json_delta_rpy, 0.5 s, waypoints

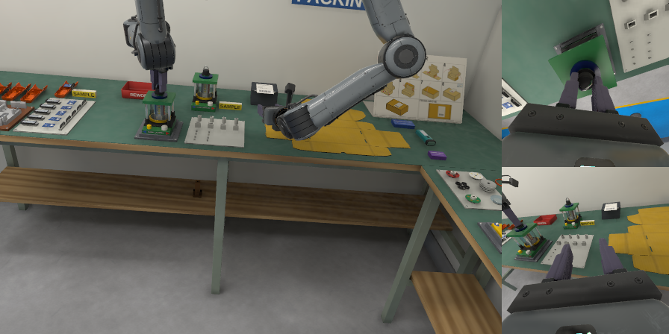R 157 -125 1000, 94 27 -21, 27 -96 0, 48. L 358 265 970, 0 0 -100, -56 -83 0, 27. Base. Camera -1055 -10 1501, 86 -5 -51, -1 -100 9

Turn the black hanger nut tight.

{"right": {"position": {"x": 0.0, "y": -0.1, "z": -0.1}}, "left": {"position": {"x": 0.9, "y": -0.4, "z": 0.0}, "rotation": {"roll": 0.0, "pitch": 0.0, "yaw": 16.7}, "grip": 0.44}}
